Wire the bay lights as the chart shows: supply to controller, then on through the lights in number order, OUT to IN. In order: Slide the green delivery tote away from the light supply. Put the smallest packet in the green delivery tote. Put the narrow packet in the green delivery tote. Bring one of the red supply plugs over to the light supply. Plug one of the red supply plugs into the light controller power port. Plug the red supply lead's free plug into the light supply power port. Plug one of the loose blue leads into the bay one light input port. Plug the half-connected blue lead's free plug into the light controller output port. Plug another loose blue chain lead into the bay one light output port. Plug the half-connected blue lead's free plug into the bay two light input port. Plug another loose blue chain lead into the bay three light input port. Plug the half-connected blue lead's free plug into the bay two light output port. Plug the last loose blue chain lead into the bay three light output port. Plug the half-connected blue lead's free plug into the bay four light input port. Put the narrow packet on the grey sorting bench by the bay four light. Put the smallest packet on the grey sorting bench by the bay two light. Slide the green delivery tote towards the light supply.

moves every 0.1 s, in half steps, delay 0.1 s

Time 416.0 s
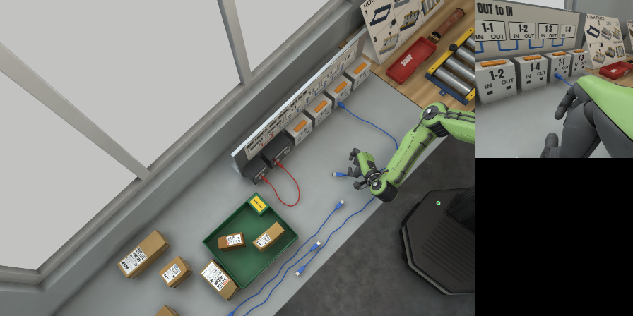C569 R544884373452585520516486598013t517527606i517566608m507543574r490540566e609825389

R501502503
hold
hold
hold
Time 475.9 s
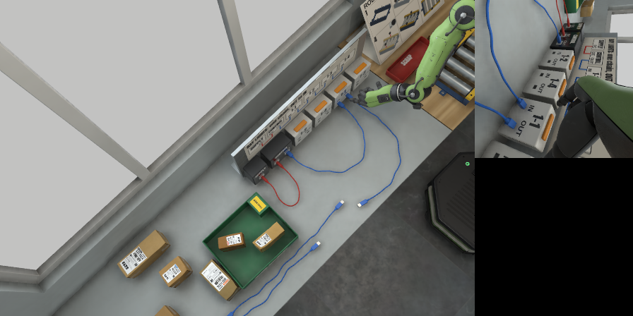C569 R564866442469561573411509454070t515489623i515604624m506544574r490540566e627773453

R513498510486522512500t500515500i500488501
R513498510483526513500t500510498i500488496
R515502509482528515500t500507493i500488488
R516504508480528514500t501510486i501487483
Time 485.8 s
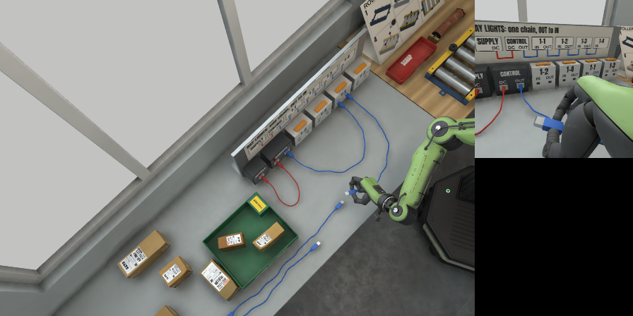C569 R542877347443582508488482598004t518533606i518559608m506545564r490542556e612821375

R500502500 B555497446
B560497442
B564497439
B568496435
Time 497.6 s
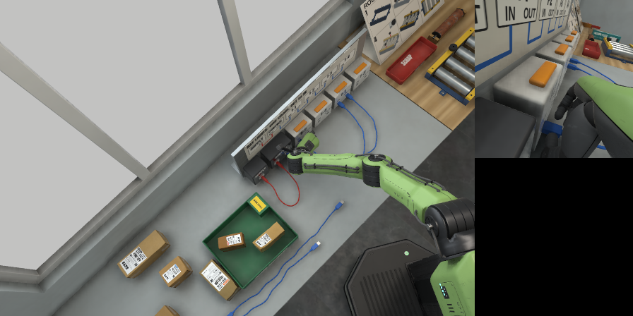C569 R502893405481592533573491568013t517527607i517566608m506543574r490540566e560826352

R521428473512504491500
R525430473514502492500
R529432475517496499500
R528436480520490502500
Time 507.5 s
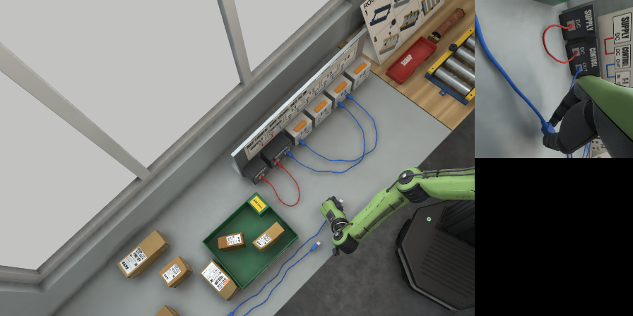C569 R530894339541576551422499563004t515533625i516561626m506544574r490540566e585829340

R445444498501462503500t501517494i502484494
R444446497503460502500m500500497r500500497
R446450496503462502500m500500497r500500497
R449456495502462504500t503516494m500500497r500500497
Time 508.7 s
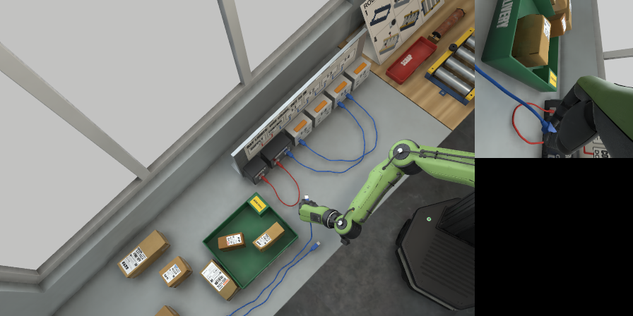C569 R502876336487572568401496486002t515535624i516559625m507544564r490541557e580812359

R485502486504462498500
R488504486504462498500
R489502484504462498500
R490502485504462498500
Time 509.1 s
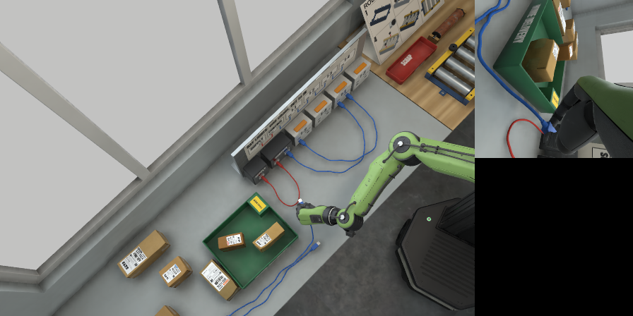C569 R498876334470571564409498459002t515535624i516559625m507545563r490542556e579807363

R493502484505464496500
R497502486505466496500
R498502487502472497500
R501500491502480497500
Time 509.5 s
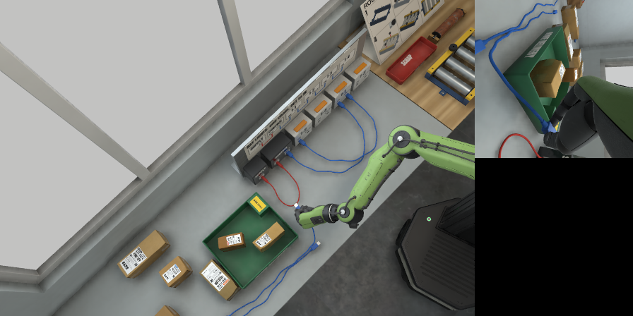C569 R496876330457570557422502438002t515535624i516559625m507545563r490542556e578802366

R501500494501488498500
hold
hold
hold
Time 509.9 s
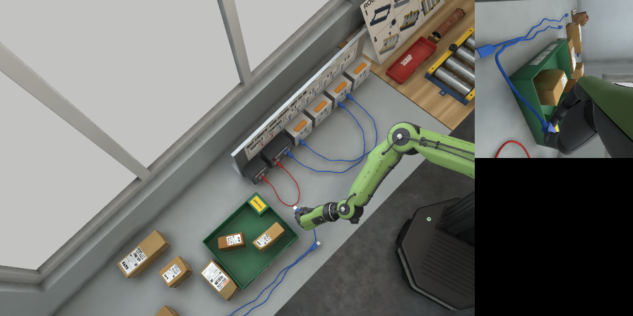C569 R496876329453570554427503432002t515535624i516559625m507545563r490542556e578800366

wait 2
B494500498
B485500493
B473500487
B462501481
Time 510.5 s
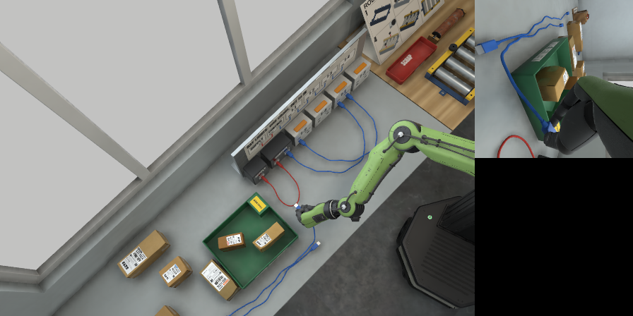C569 R499877336454570555426504433002t515535624i516559625m507545563r490542556e581800372

B452501477
R501498505 B444501475
B438502473
R502498501 B433502469
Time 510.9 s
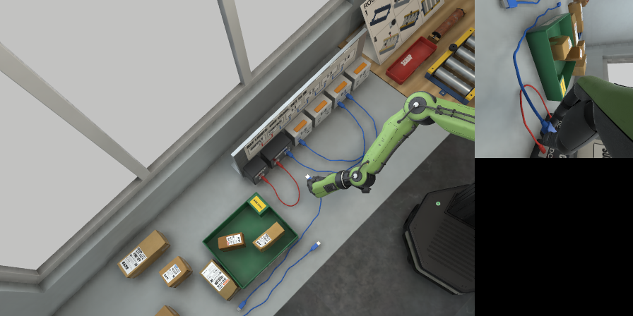C569 R513877368458570558421504438002t515535624i516559625m507545563r490542556e598800398

B430502469
B428502470
B430502470
B433502471
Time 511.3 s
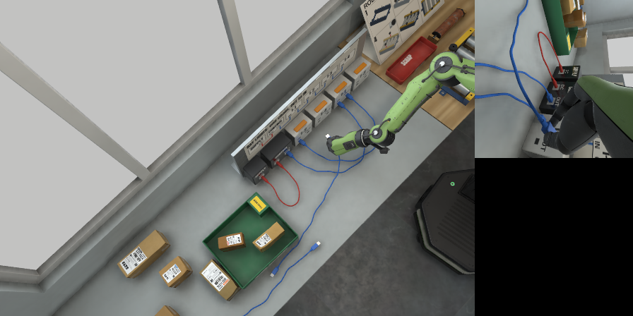C569 R536876407463570561416503446002t515535624i516559625m507545563r490542556e622800429

B438502473
B444502476
B453501481
B463501486
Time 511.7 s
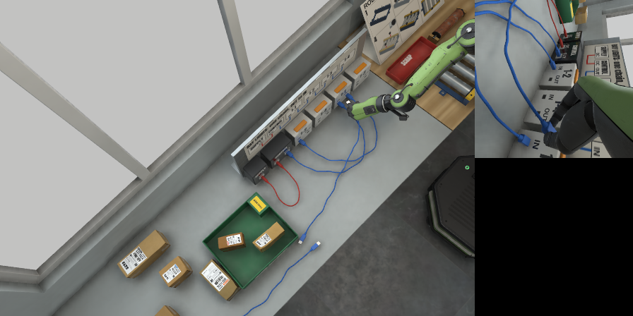C569 R556876438468570563412503452002t515535624i516559625m507545563r490542556e643800453

R497500493 B474501489
R497502493 B485500494
hold
hold
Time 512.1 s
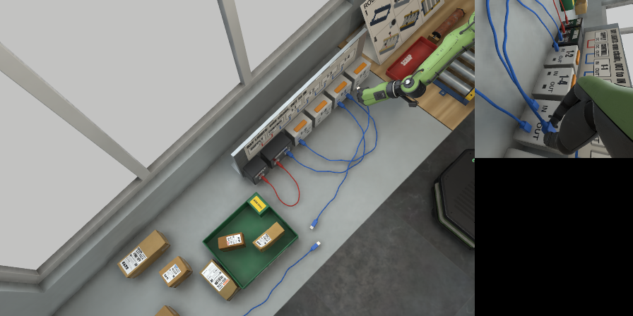C569 R563876446469570564412503453002t515535624i516559625m507545563r490542556e651800460

hold
hold
hold
hold
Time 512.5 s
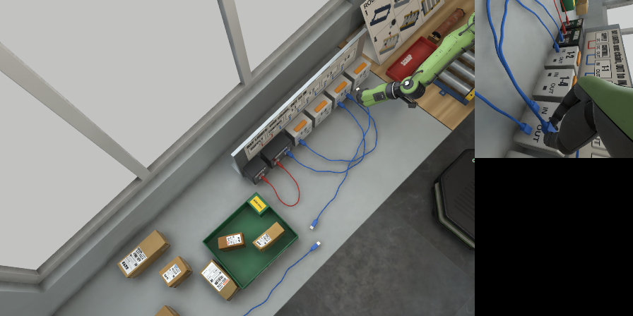C569 R562876445469570564412503454002t515535624i516559625m507545563r490542556e650800460

hold
hold
R505510508499494497500
R510518518499486495500
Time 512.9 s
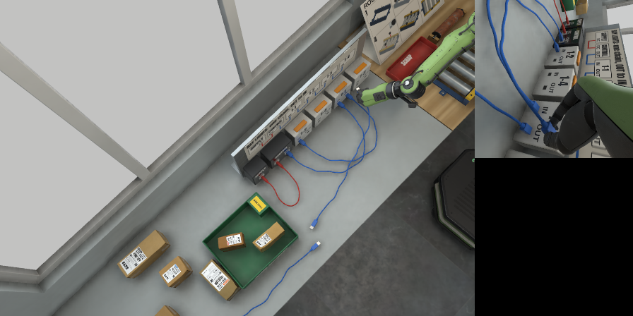C569 R562877446469570564412504452002t515535624i516559625m507545563r490542556e651800460

R515528530496480491500
R517532534493478489500
R517534534489478487500
R517532534487478487500
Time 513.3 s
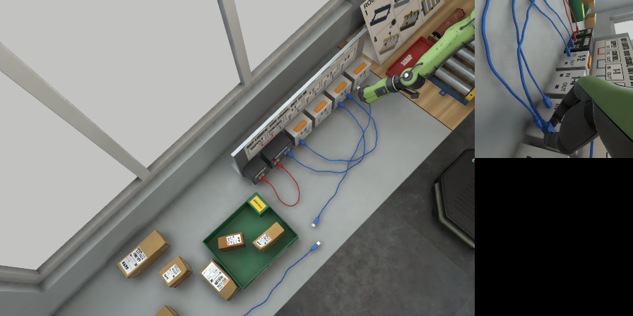C569 R565884452465576555421508440002t515535624i516559625m507545563r490542556e651796463

R517532534483482490500t503516494r500501500
R516530533482488491500
R511526528481492496500
R508520521485496498500
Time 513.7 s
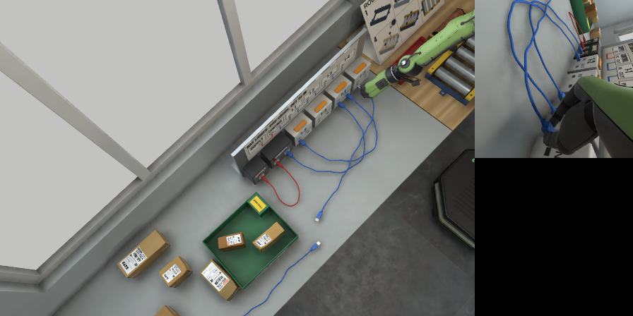C569 R568890458465584542428504431002t516535624i516560625m507545563r490543556e653797464

R502516515490500501500
R499514509496502502500
R498508503
R499502502499502502500
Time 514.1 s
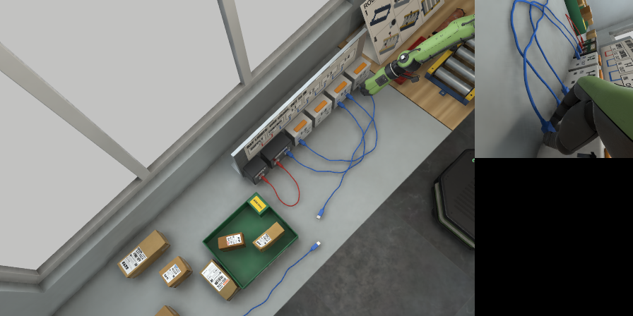C569 R569893460464585538427500431002t516535624i516560625m507545563r490543556e655801463

hold
R500500500
hold
hold
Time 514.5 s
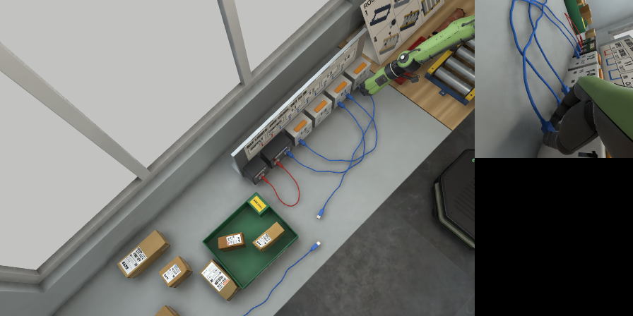C569 R568893460464585538427499432002t516535624i516560625m507545563r490543556e655802463

hold
hold
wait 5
R498498499504500500500t501515495
R496500502508500502500
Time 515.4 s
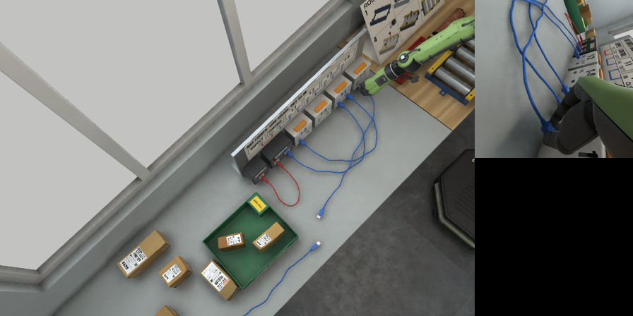C569 R568893460464585539427500432002t516535624i516560625m507545563r490543556e655802463

R496500502
R496500502
R495500504
R497500505501500503500
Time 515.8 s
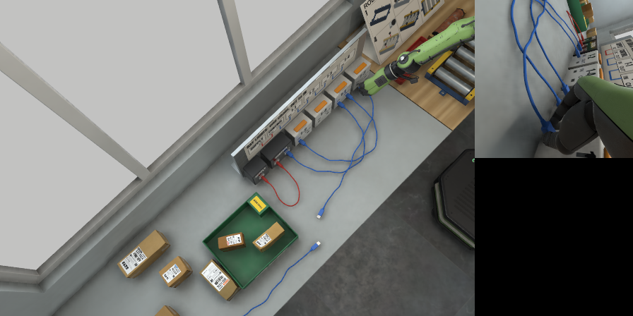C569 R567893461463583541427501432002t516535624i516559625m507545563r490543556e655802462

R498500503
R496500502
R495500504
R497500505499500502500
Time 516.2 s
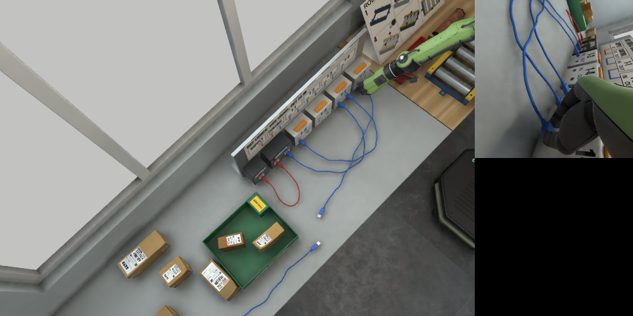C569 R567893462462583541427500432002t516535624i516559625m507545563r490543556e655803462

R497500505
R498500503
hold
hold
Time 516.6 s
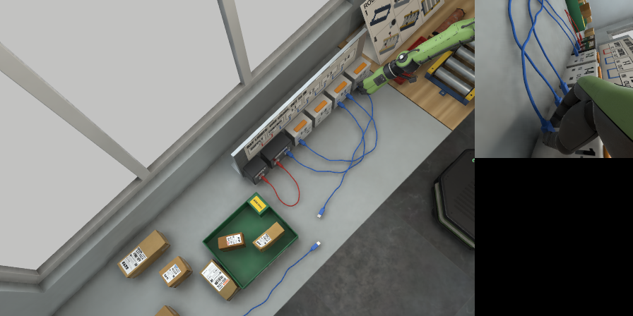C569 R566893462461583541427499432002t516535624i516559625m507545563r490543556e655804461

R501500503t501525489i504475488m500500501
Rt502535483i506466481
Rt503535482
R500498504t503535482i506465480
R499498506m500500499
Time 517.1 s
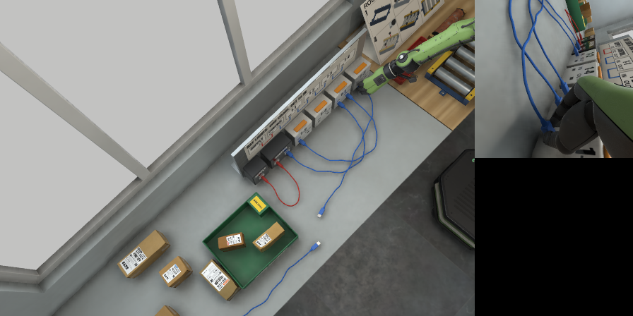C569 R566893462461583541427500432001t516536624i517559625m507545563r490543556e655804461

R498500508
R496500511502500501500
R496502511501500503500
R496500511
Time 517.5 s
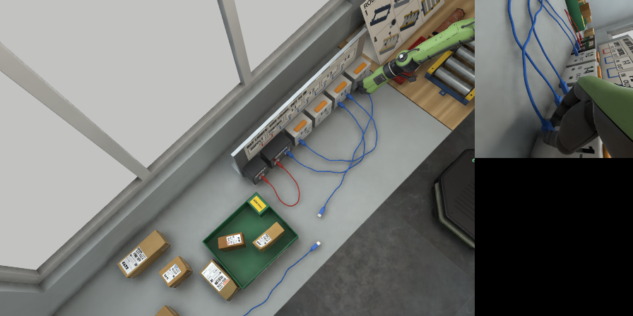C569 R566893463461583541427499431001t516536624i517559625m507545562r490543556e655804461

R495500513
R492500514
R491502515501502503500
R492502516
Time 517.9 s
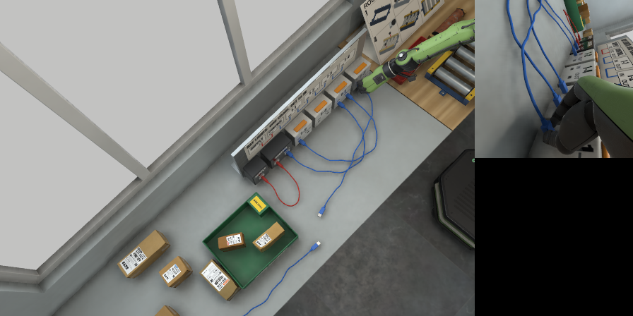C569 R565893463460582540427498431001t517536624i517559625m507545562r490543556e655805460

R492502516503502502500
R491502515503500502500
R490502517
R491502518
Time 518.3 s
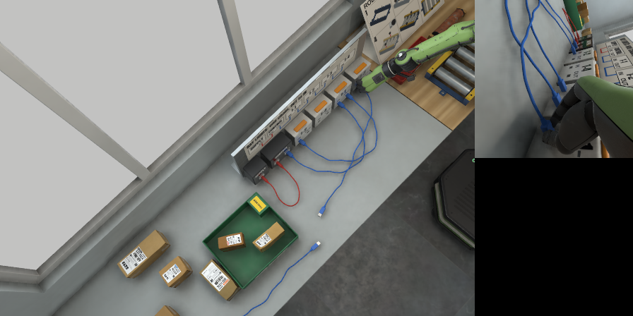C569 R565893464459582540428497431001t518536624i517559625m507545562r490543556e655806460

R491502518502502501500t502535481
hold
R491502515
hold
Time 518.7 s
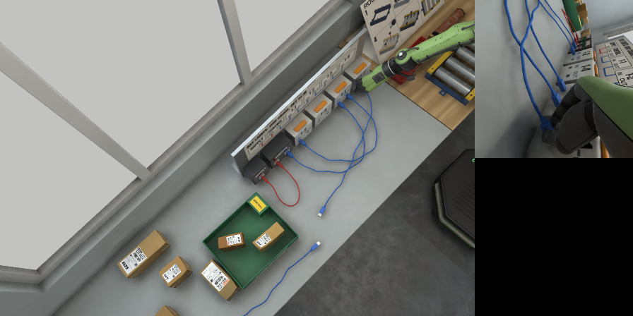C569 R564893464458582540427497431001t519536623i517559625m507545562r490543556e655807460

hold
R494502510503502499500
R497502505
R499502502501502498500
R503502499501500498500
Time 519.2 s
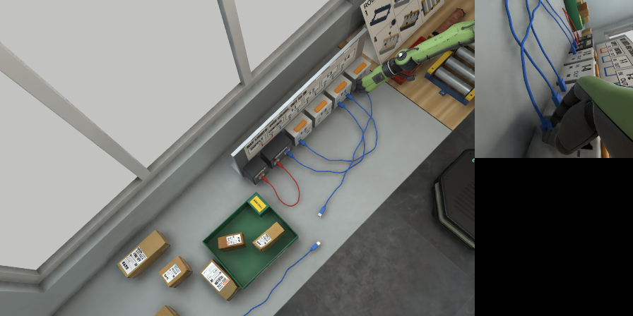C569 R565893464459582541427498432001t518536623i517559625m507545562r490543556e655806460

R504502498501500498500
R505500496501500498500
hold
hold
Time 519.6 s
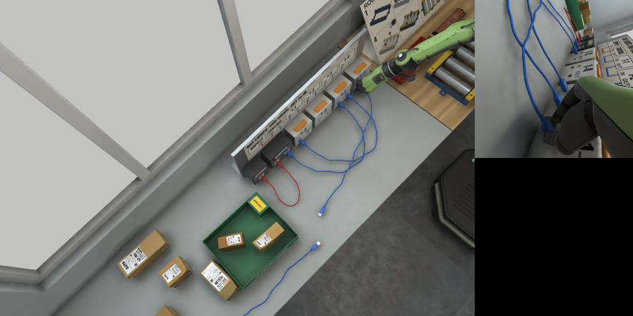C569 R565893464460582541427499431001t516536623i516559625m507545562r490543556e655805461

hold
Rt504527488i505472487
Rt501510497i501490497
Rt500499500i500501500
R502500497t500498500i500502500
R501500498t500497500i500503500
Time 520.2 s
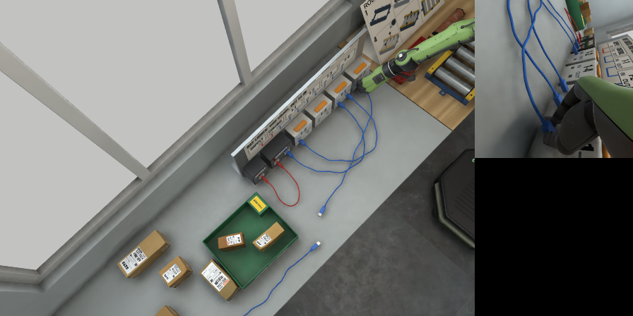C569 R565893463460582541427499431005t515534624i516562626m507545562r490543556e655805461

Rt500497500i500503500
Rt500493500i500505500m500499505r500498504
Rm500499504r500497506
Rm500499507r500498507
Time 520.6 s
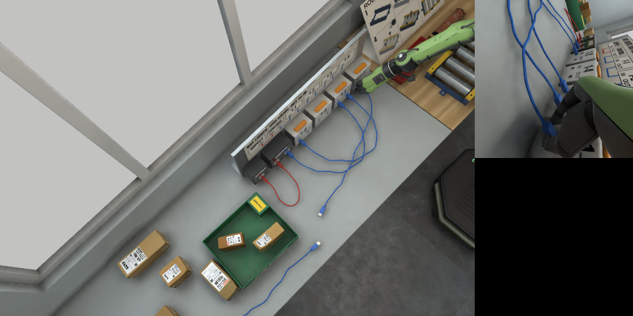C569 R565893463460582541427499431013t515528624i516567626m507544566r490541560e655805461

Rr500499505
Rt500500501m500501504r500500504
Rm500501503
R500496500
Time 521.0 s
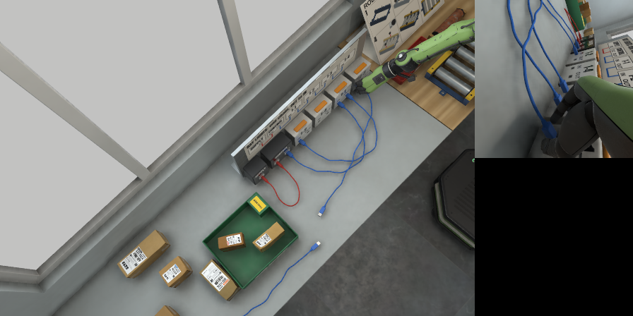C569 R565893463460582541427499431015t515526625i516568626m507544571r490540566e655805461

R500484500498500496500m499500502
R500470500497500493500
R504458498494500487500
R507454492491498483500i499500500m500499501
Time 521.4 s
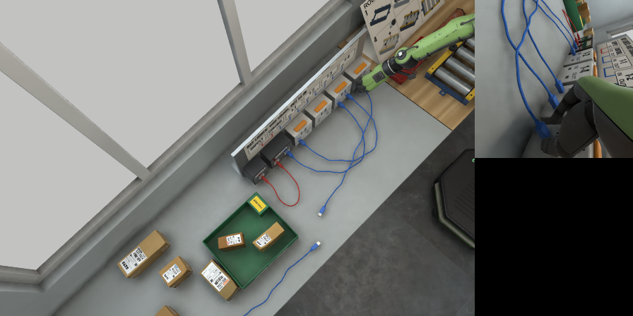C569 R566888463464585539427501432014t515527625i516568626m506544573r490540566e653797463

R504462481493486484500
R502474473494472490500
R501480468494464494500
R499478467495462497500
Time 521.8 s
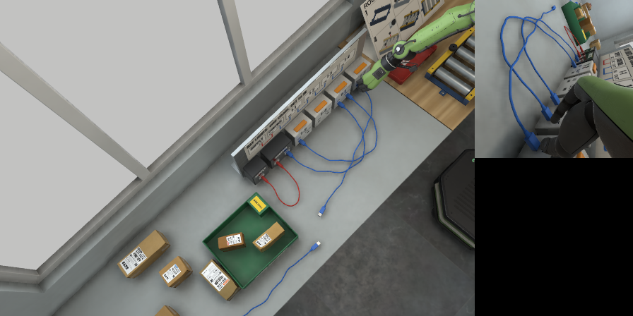C569 R566882458466589529439503420014t515527625i515568626m506543574r490540566e647787463

R500476465496460500500
R504474463494460499500
R505472461493460500500
R506470462493462500500
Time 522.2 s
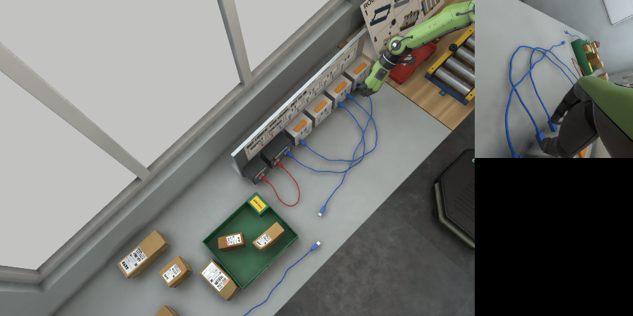C569 R566877450460590515464500407014t515527625i515568626m506543574r490540566e645784462

R506468462492462502500
R509466461492462502500
R511464462492460502500
R514462464492460502500
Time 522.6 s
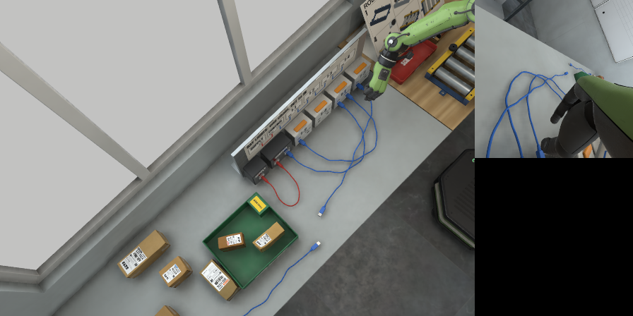C569 R567870441456590498491494401014t515527625i515568626m506543574r490540566e642782461

R514460464491462504500
R514460464491462504500
R517456464491462504500
R519456465489462503500
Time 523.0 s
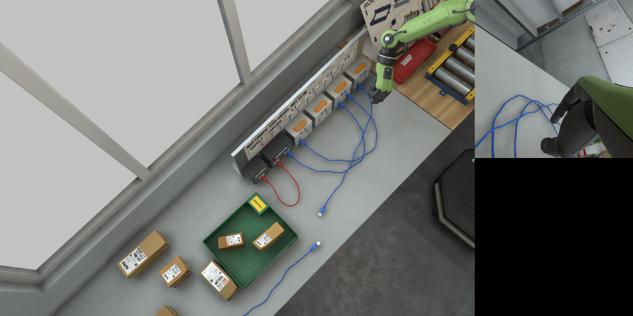C569 R570862433457588480519488403014t515527625i515568626m506543574r490540566e639778459

R519454465489462503500
R520452466489462503500
R519450467489462503500
R521450468489462503500
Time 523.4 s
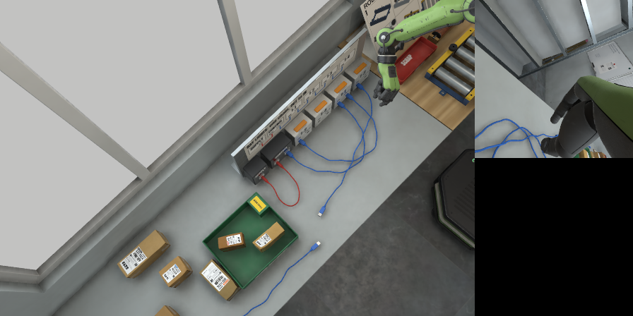C569 R574852426462585463545481413014t515527625i515568626m506543574r490540566e636774456

R520452470489464503500
R520458475489468503500
R514466480492476502500
R511476486495484501500
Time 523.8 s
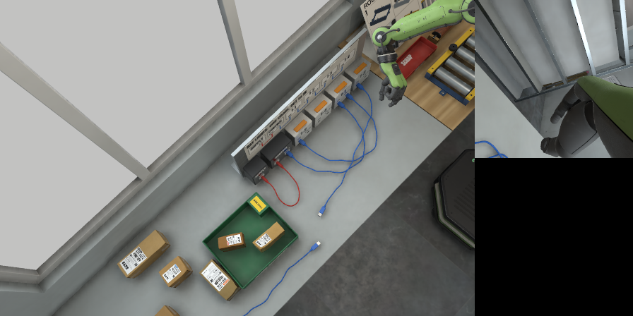C569 R578844420470581450563477426014t515527625i515568626m506543574r490540566e633771454

R507488492497492501500
R504496498
hold
hold
hold
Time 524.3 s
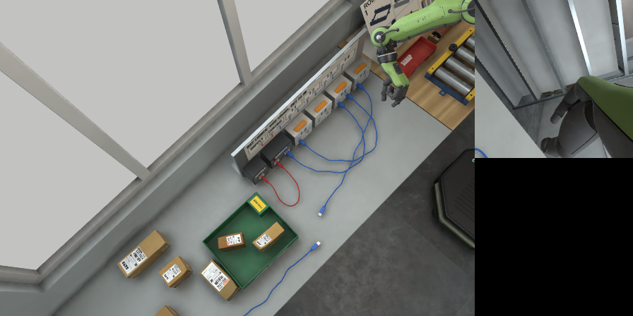C569 R579842419472580448566477429014t515527625i515568626m506543574r490540566e633770453

R501500498
R502500497500500500500
hold
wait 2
B503500501
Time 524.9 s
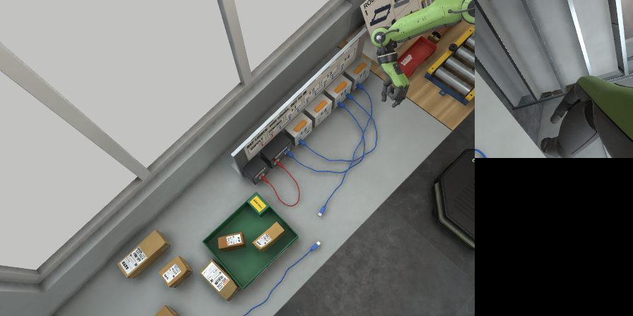C569 R579842419472580447566476429014t515527625i515568626m506543574r490540566e633770453

B510500503
B521500505
B533500509
B544501512
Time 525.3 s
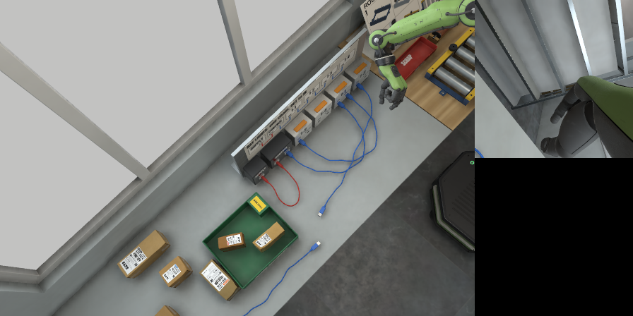C569 R574842413472580447567476429014t515527625i515568626m506543574r490540566e627770447

B553501515
B560501515
B566501515
B569501516
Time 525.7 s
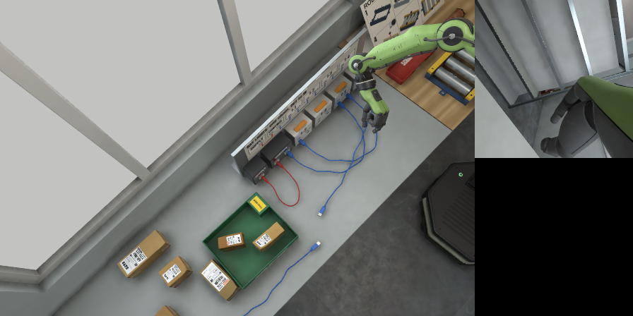C569 R555842388475580446570476432014t515527625i515568626m506543574r490540566e607770426

B570501516
B569501515
B566501515
B561501514
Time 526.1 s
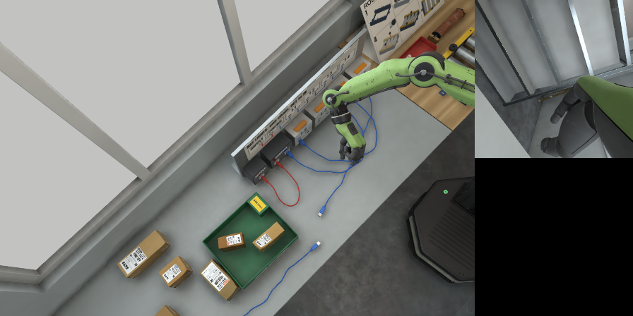C569 R534842360477580445573476435014t515527625i515568626m506543574r490540566e585770400

B554501512
B546501510
B535500507
B523500504
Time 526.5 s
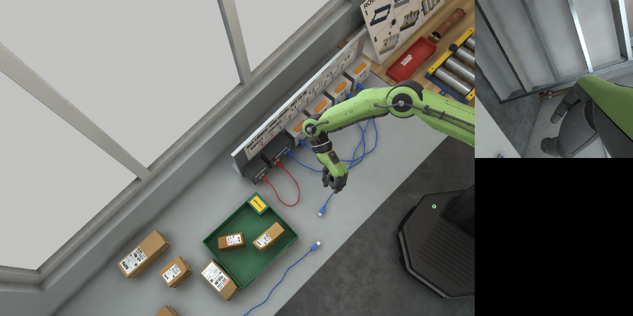C569 R521842339479581444575476438014t515527625i515568626m506543574r490540566e570770381

B512500502
hold
hold
hold
